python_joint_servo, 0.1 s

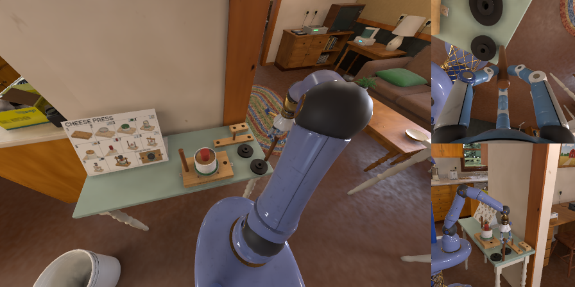R joints 33 16 2 103 -1 60 57, 427 -228 190, 1 -1 -100, 4 -100 1, 20, tips 0 -18 147, 15 9 147, -16 9 147. Torso joints 457. Base. Camera 16 139 716, 63 -10 -77, -16 -99 0
arm.servo_j([0.579, 0.287, 0.032, 1.801, -0.018, 1.043, 0.990])
arm.gripper.move(0.020)
arm.move_thumb(0.000, -0.018, 0.147)
arm.move_index(0.015, 0.009, 0.147)
arm.move_middle(-0.016, 0.009, 0.147)
torso.move(0.457)
base.move(0.000, 0.000, 0.000)

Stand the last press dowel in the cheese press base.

arm.gripper.move(0.004)
arm.move_thumb(0.000, -0.012, 0.144)
arm.move_index(0.008, 0.004, 0.143)
arm.move_middle(-0.009, 0.005, 0.143)
